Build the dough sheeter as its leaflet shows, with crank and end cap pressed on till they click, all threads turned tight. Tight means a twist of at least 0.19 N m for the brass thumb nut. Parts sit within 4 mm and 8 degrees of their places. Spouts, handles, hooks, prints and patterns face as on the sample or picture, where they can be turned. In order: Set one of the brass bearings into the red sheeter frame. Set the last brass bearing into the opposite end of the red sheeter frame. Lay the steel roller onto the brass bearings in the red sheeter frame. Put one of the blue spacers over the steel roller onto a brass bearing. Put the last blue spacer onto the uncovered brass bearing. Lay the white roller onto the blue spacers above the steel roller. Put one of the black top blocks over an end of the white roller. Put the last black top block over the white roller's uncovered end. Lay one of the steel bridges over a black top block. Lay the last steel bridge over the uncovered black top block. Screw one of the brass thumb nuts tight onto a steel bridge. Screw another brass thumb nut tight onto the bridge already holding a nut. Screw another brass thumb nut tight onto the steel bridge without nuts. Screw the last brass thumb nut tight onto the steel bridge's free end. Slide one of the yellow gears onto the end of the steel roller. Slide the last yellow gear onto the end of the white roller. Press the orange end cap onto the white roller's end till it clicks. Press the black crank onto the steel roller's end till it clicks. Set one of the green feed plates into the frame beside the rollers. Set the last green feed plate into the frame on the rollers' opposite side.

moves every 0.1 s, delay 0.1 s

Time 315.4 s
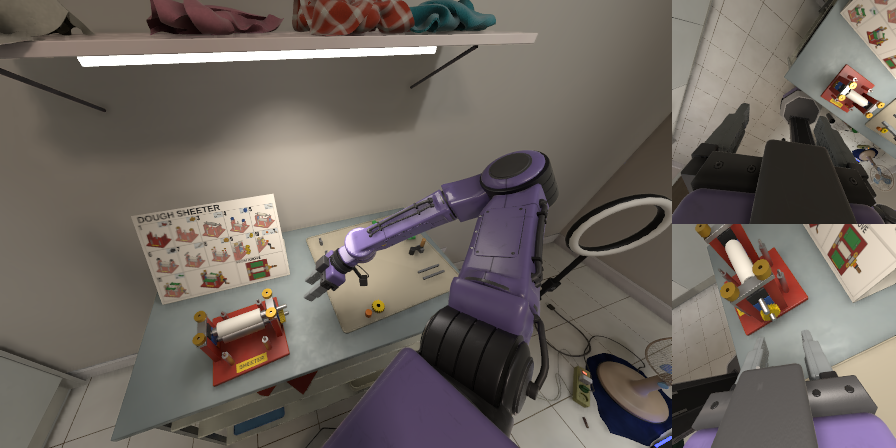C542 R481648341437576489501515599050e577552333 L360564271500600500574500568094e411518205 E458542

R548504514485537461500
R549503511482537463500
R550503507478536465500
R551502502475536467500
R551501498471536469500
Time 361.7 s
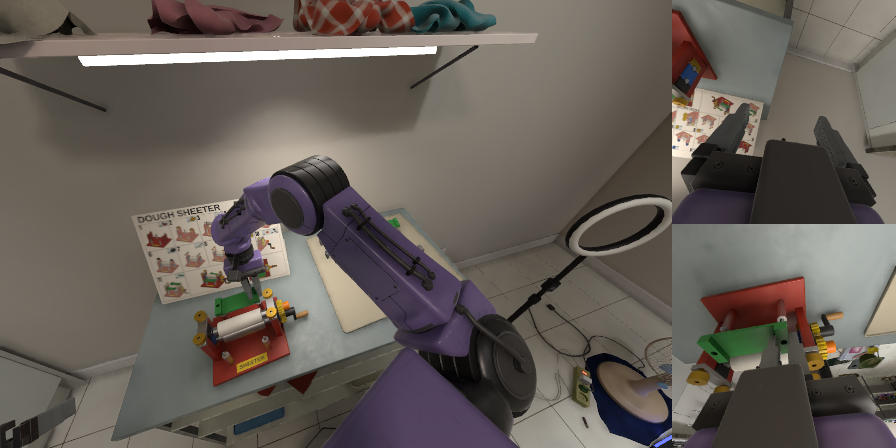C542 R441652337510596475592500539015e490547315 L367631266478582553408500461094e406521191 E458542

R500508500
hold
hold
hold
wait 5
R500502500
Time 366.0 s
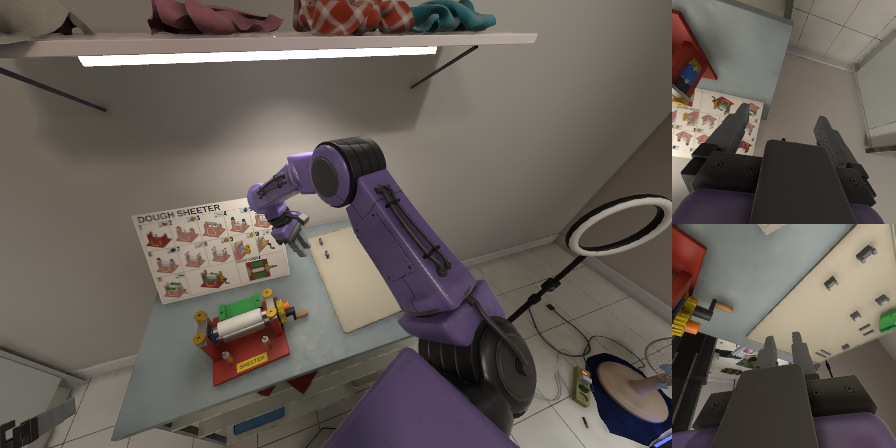C542 R481639375544590498514495599024e506542327 L367631266478582553408500461094e406521191 E458542

R558507559502455492500e530496515
R557507559503455492500
R556507559503455492500
R555507559504455493500
R554507560505455494500
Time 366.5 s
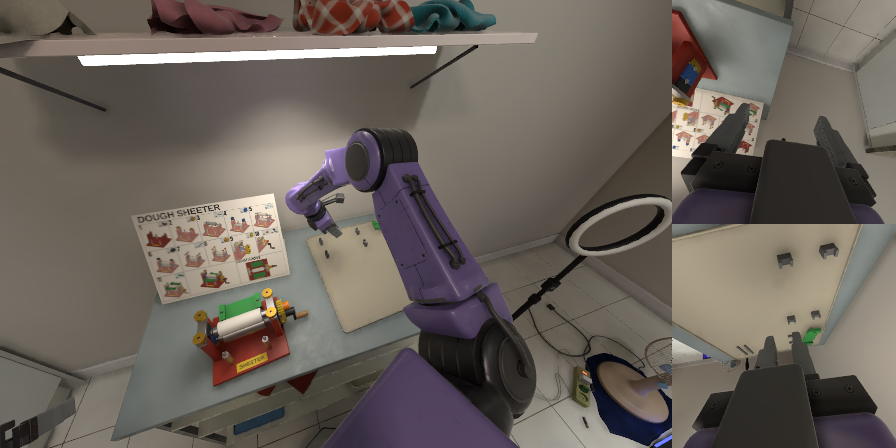C542 R506642401544584531448495585024e520540333 L367631266478582553408500461094e406521191 E458542

R553507559506454494500e544499512
R552507559507454495512e547503512
R551507558508454495500e549507511
R549508556508455496504e549514511
R546510552507457496500e552523511
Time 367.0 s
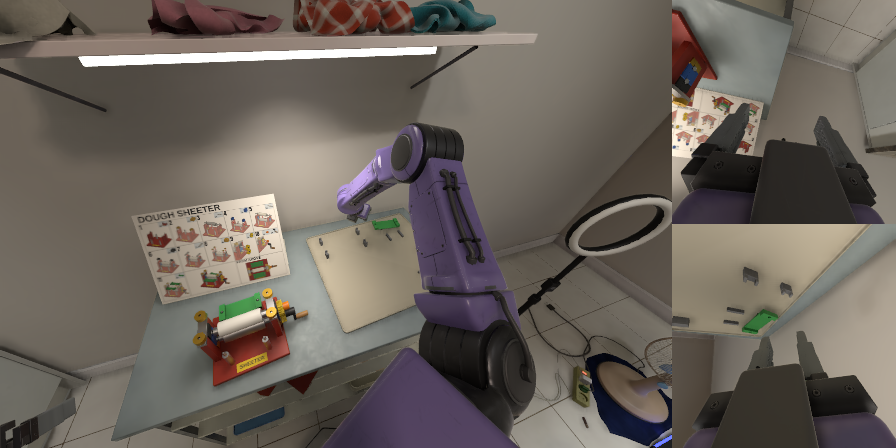C542 R528645427518576562406496533040e540543338 L367631266478582553408500461094e406521191 E458542

R542514547506460497500
R535522538505466497500
R528530530505474498500
R518534519504483499500
R511533511502491500500
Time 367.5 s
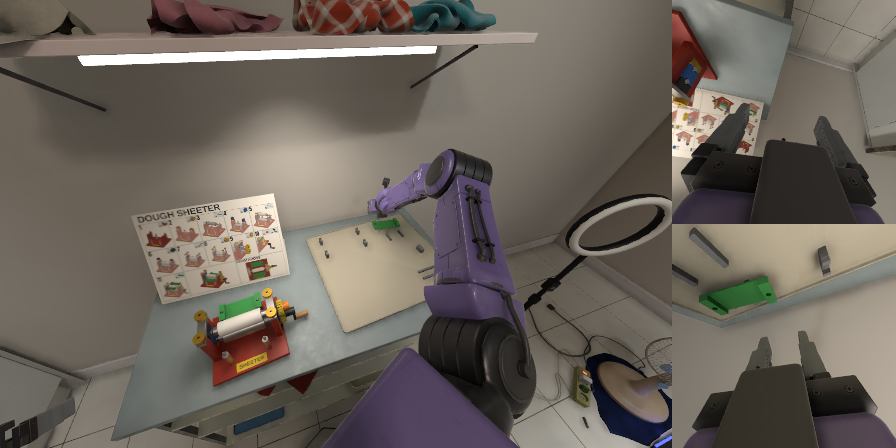C542 R543655443490572569401500486040e559560343 L367631266478582553408500461094e406521191 E458542

R504524505501496500500
R501516501
R500508500
hold
hold
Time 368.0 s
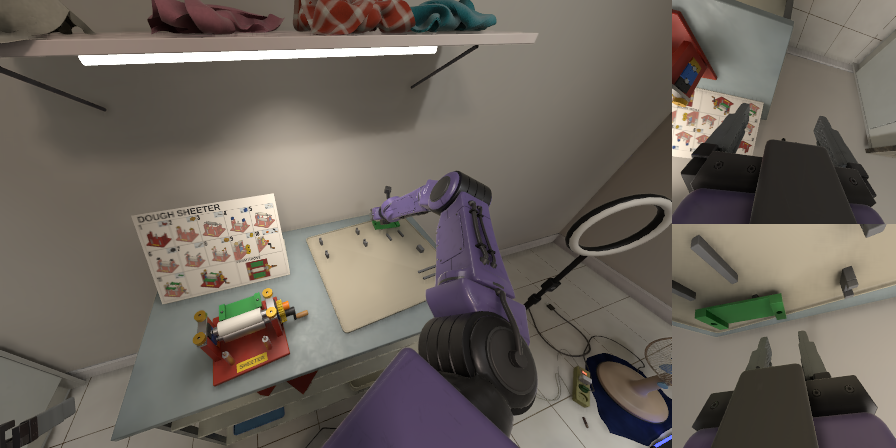C542 R545663444488571569402501483040e562568344 L367631266478582553408500461094e406521191 E458542

hold
hold
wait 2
R499505500
R500511501
R500520501
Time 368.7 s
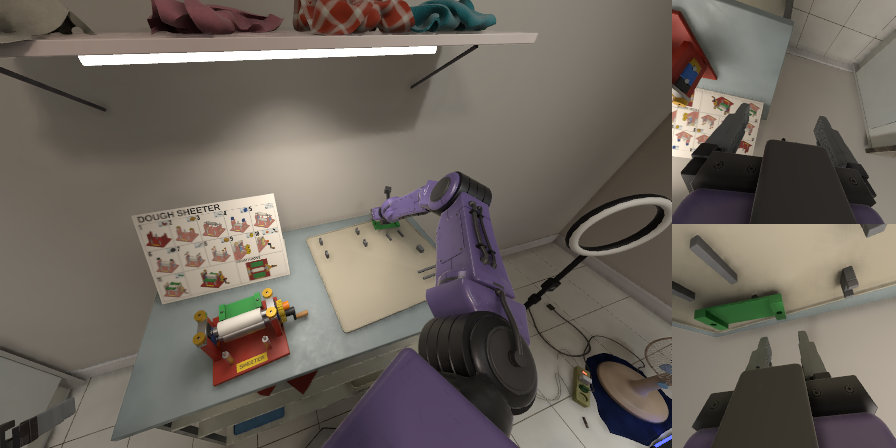C542 R544663444488571569402500483040e562569344 L367631266478582553408500461094e406521191 E458542

R500525501
R500523500
R501516500
R501507500
hold
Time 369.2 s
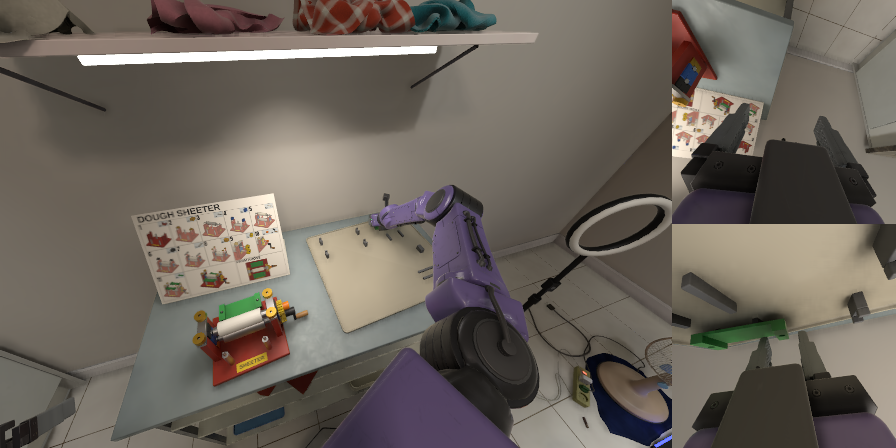C542 R544672444488571569401500483040e562577344 L367631266478582553408500461094e406521191 E458542

hold
hold
R500500500500500500460
hold
hold
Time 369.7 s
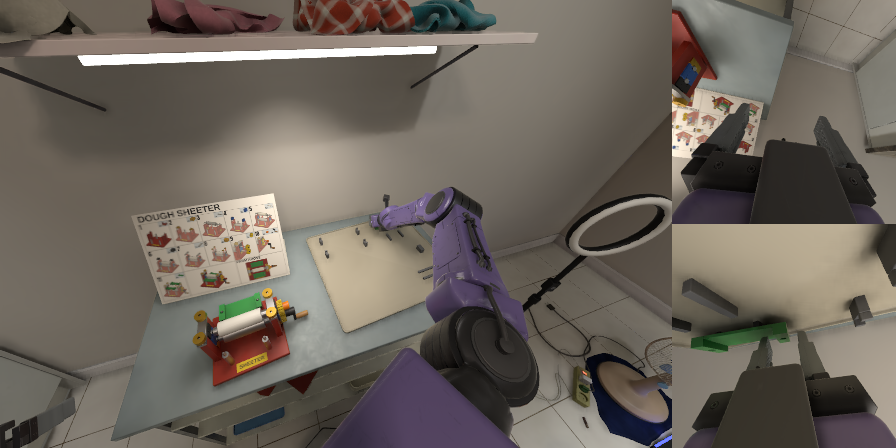C542 R545672444488571569402500483023e562577344 L367631266478582553408500461094e406521191 E458542

hold
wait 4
R499495500
R499487500
R499474500
R499461499
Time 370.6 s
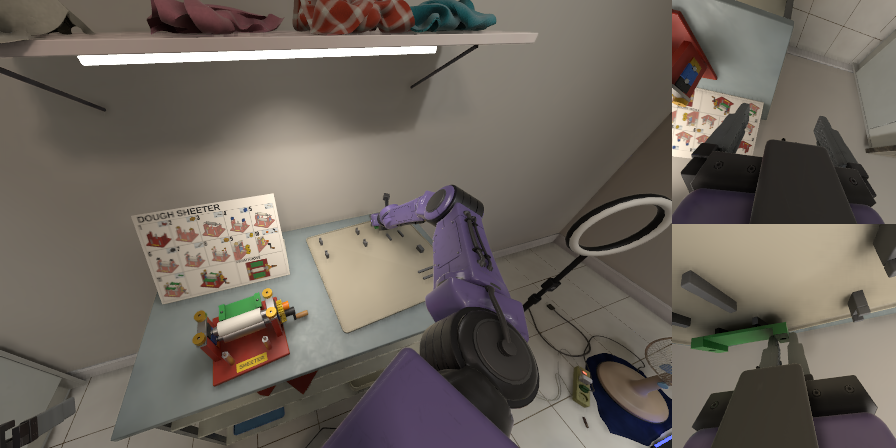C542 R544669444488571569402500483015e562574344 L367631266478582553408500461094e406521191 E458542

R497449496
R494443492500500500500
R490449485
R484461478500499500500
R476477468
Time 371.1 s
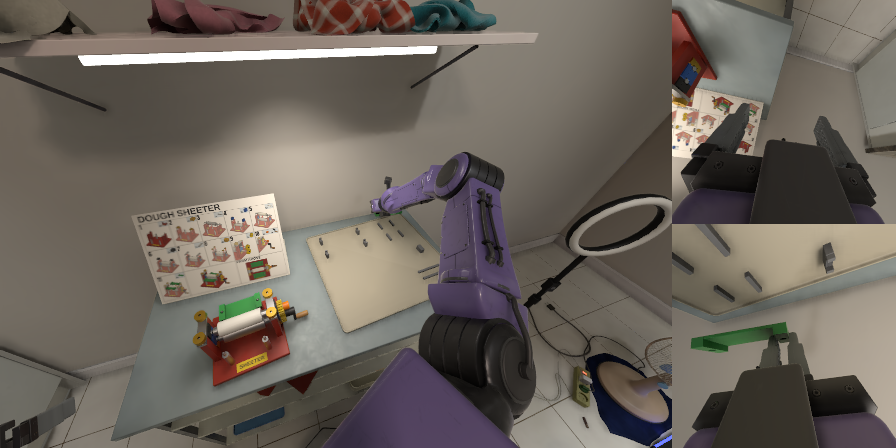C542 R541648440487571570402500482015e562553340 L367631266478582553408500461094e406521191 E458542

R467488460500498500500
R458494452500498500500
R451494447500497500500
R446493444499497500500
R444493444499497500500
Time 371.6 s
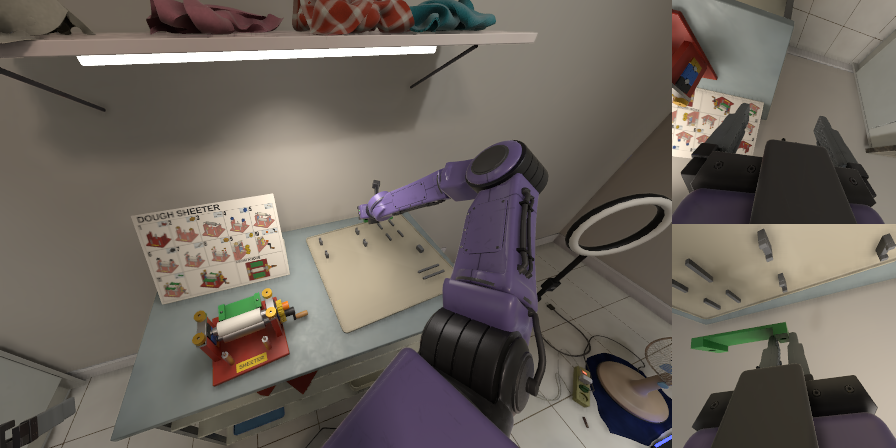C542 R523643420485571569402500479015e571548334 L367631266478582553408500461094e406521191 E458542

R443493447499497500500
R440492450500497500500
R438491455500496500500
R435489459
R433488463500497500500e455488507
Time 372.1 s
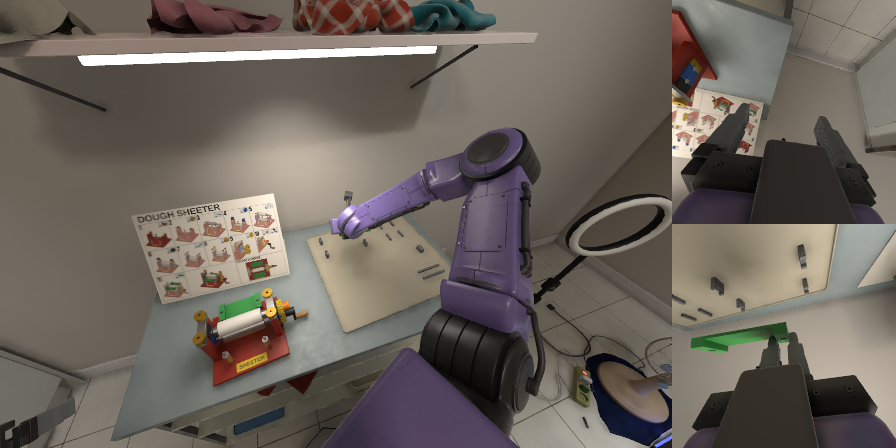C542 R500640400483571568403500475015e566544335 L367631266478582553408500461094e406521191 E458542

R432487463500497500500e451487504
R434488461500497500500e450487501
R437488457499497500500e448486496
R440489453499497500500e449487492
R443490449e449488488
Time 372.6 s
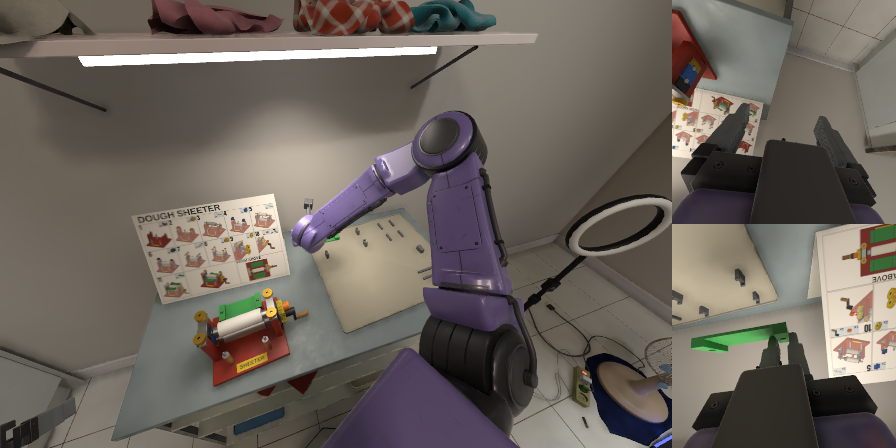C542 R469634381480571567404501471015e540537335 L367631266478582553408500461094e406521191 E458542

R446492445500497501500e450490485
R450494442e451491482
R454495439500497500500e453492479
R459496436499497500500e455493476
R463497433499497500500e457494474
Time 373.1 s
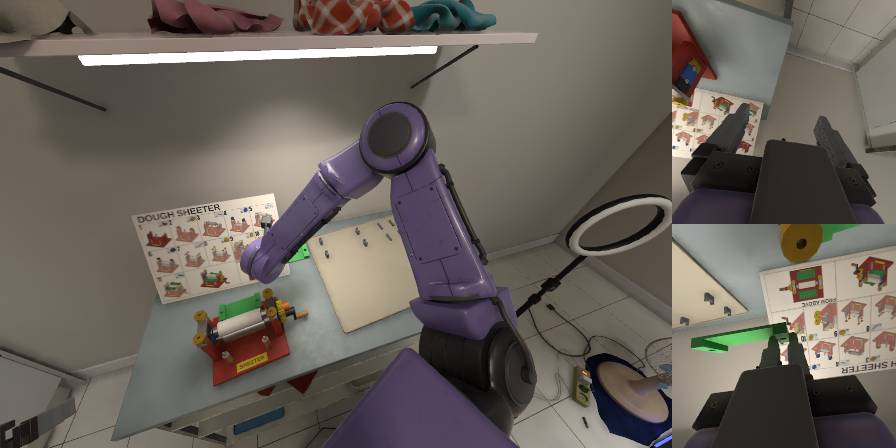C542 R449632358478571567405500468015e522534329 L367631266478582553408500461094e406521191 E458542

R467499431500497500500e458495471
R470500429500497500500e459497468
R473500429e462498466
R476500432499498500500e466499466
R479500438500498500500e470501467
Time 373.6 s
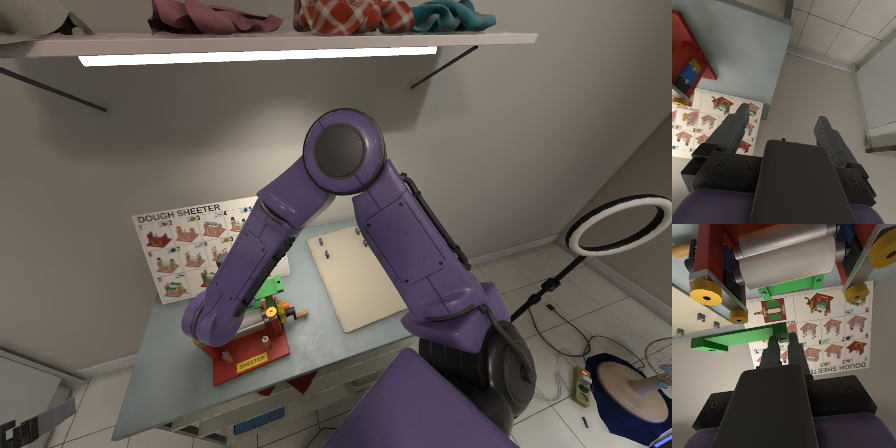C542 R434631324475571566407500465015e500532313 L367631266478582553408500461094e406521191 E458542

R483500446500497500500e476502471
R486501456
R490508467499498500500
R492518477
R496532486e479526501
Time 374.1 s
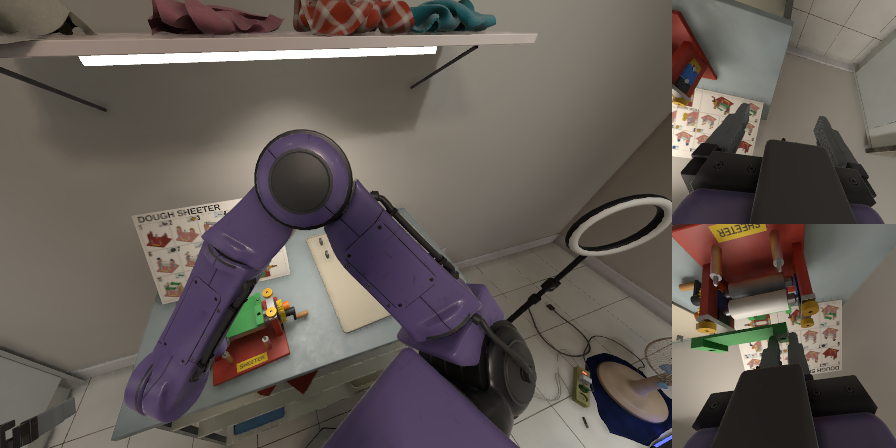C542 R428634305473572564408500462015e491534302 L367631266478582553408500461094e406521191 E458542

R498542493e479538513
R500544498e482544521
R500538500e487540518
R500526500e492530514
R501516499e496521511
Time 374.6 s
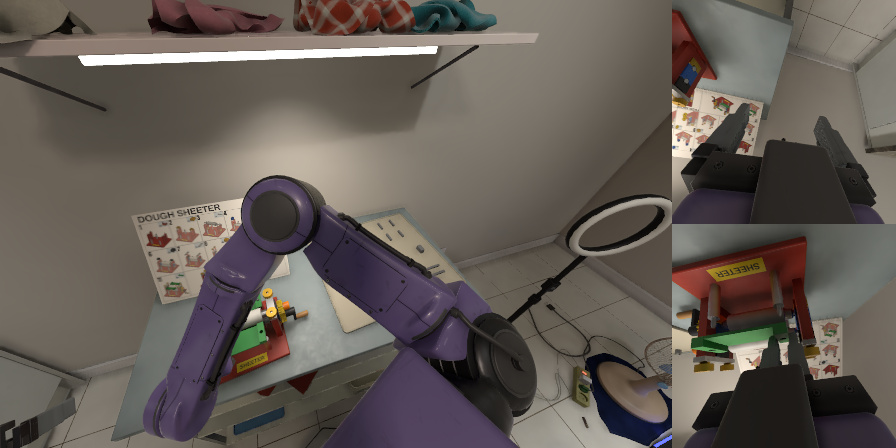C542 R427650303473572564408500462015e484550308 L367631266478582553408500461094e406521191 E458542

R501508500
hold
R500501501
hold
hold
hold
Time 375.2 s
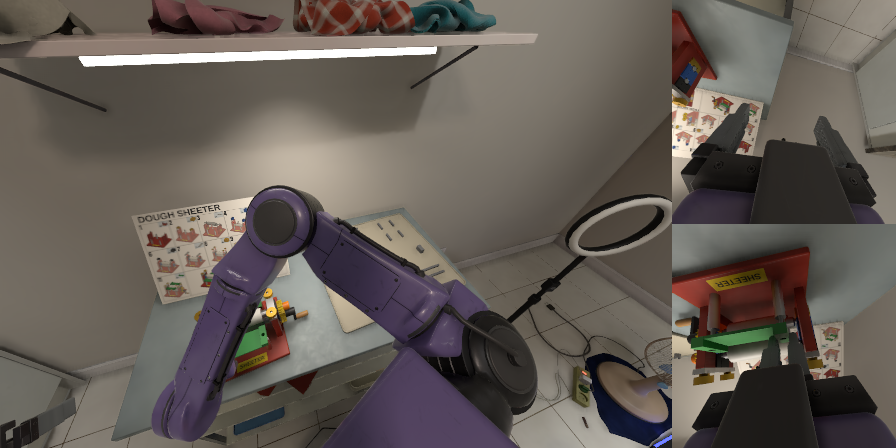C542 R427653304473572564408500462015e483553310 L367631266478582553408500461094e406521191 E458542

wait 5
R500502500
R500504500
R500506500
R500506500
R500508500
R501509500
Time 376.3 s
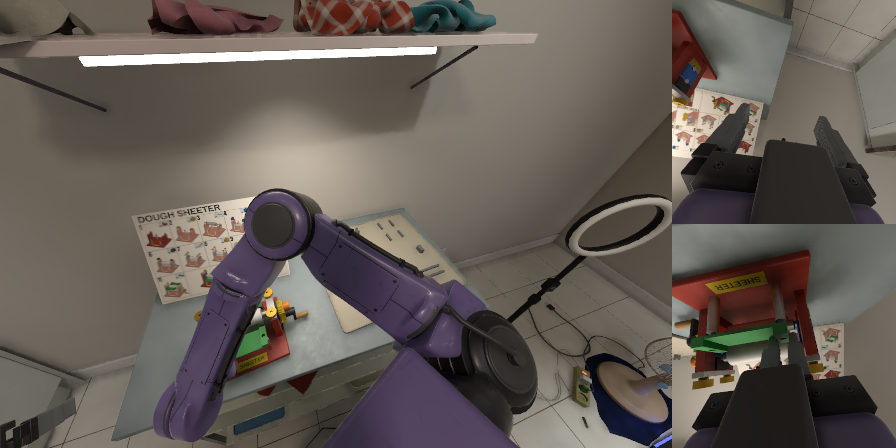C542 R427655304473572564408500462015e482554309 L367631266478582553408500461094e406521191 E458542

R501509500
R501507500
hold
hold
hold
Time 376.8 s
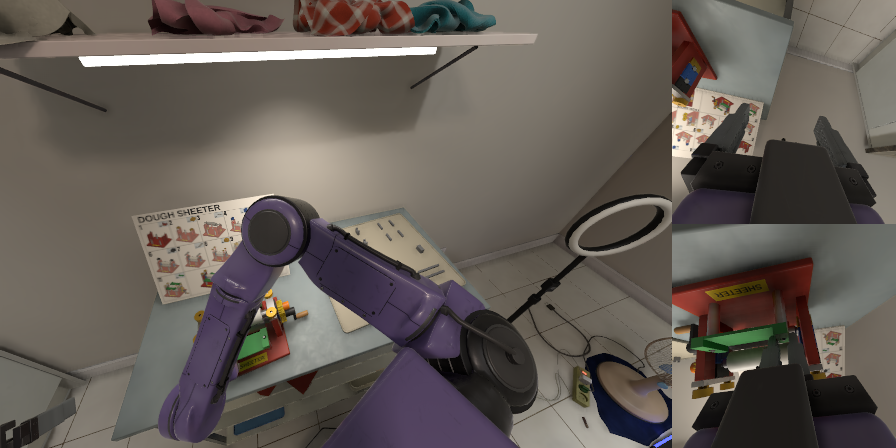C542 R427657304473571565408500461015e481556308 L367631266478582553408500461094e405521191 E458542

hold
R500502500500500500510
R500502500500500500509
hold
hold
hold
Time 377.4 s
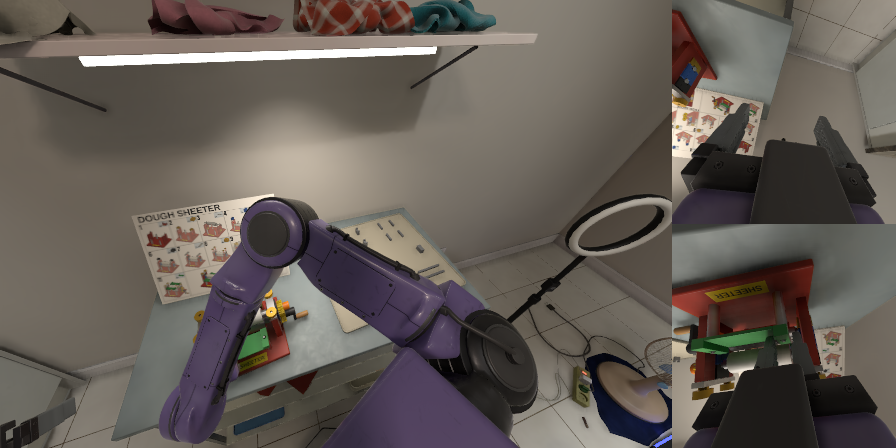C542 R427658304473571565408500461024e481556308 L367631266478582553408500461094e406521191 E458542

hold
R500494500
R500487500e505493504
R500474500e510484506
R500464500e514477506
R501454500e518470505
R503450499e520468504
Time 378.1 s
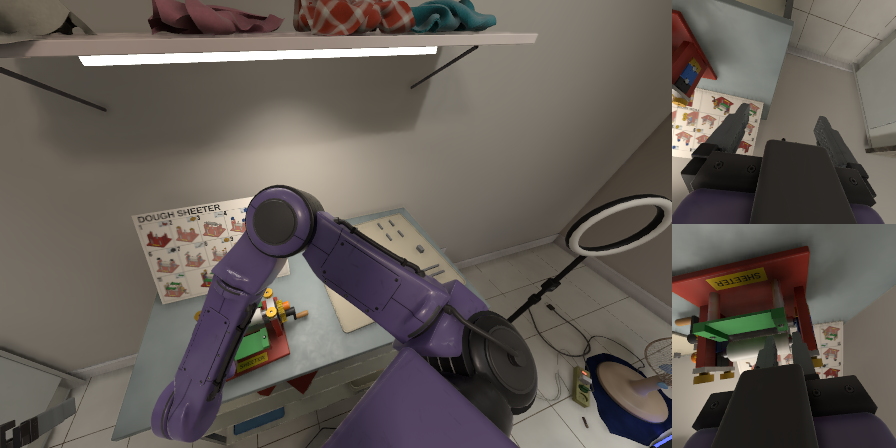C542 R427650304473571565408500461024e484551310 L367631266478582553408500461094e406521191 E458542

R510450495e523466503
R518454490500500500536e524466500
R528461485e524468497
R534467483500500500540e523470495
R533475483500500499526e520475494
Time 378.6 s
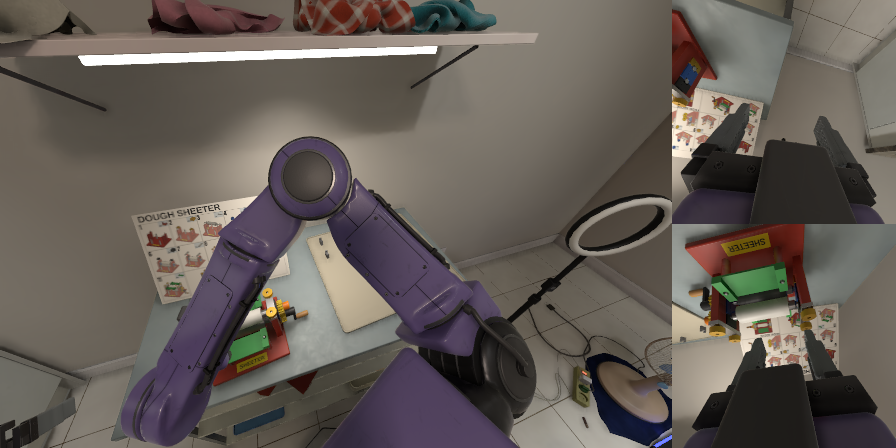C542 R434628300472572564408499461075e496534310 L367631266478582553408500461094e406521191 E458542

R528480486500501499512e516480494
R520487490e511487495
R513491494500501500500
R507496497
hold
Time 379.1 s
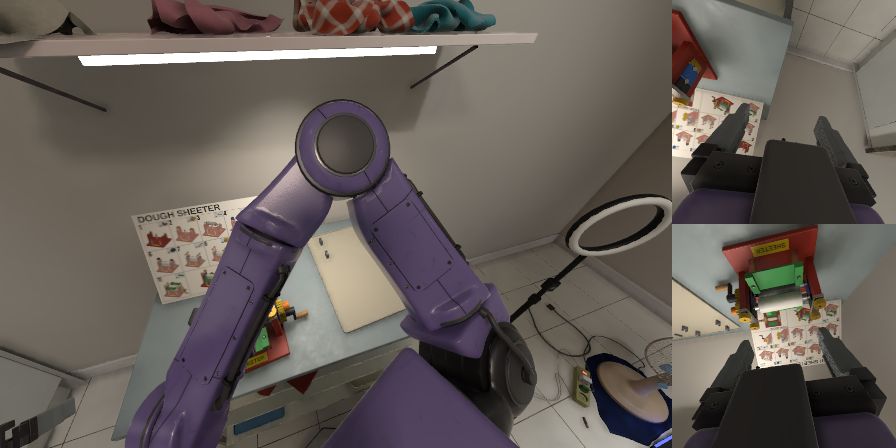C542 R444621295473572564408500461094e501528309 L367631266478582553408500461094e406521191 E458542

hold
hold
hold
hold
hold
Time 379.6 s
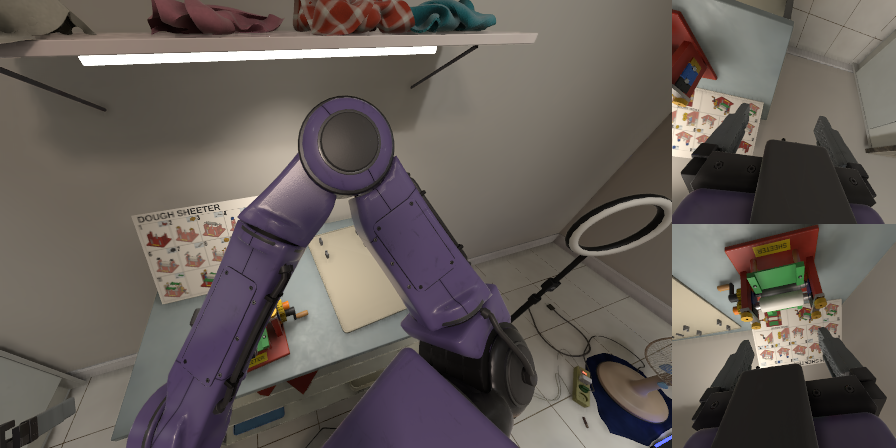C542 R444620295473572564408500461094e501528309 L367631266478582553408500461094e406521191 E458542

hold
hold
hold
hold
hold
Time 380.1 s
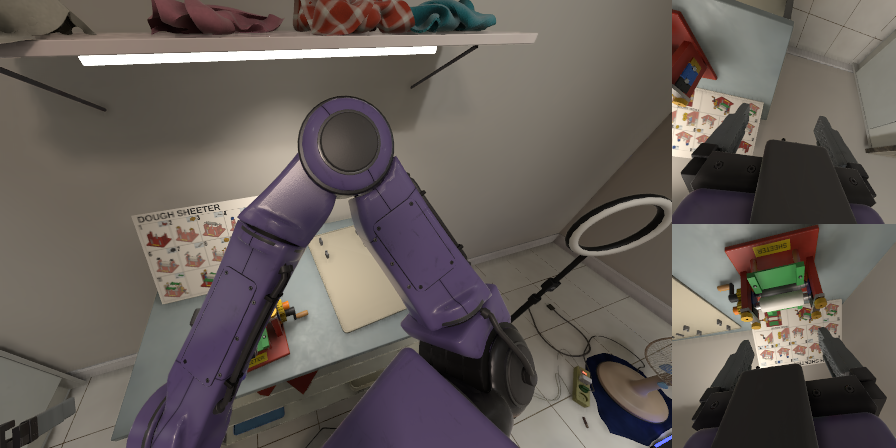C542 R444620295473572564408500461094e501528308 L367631266478582553408500461094e406521191 E458542

done
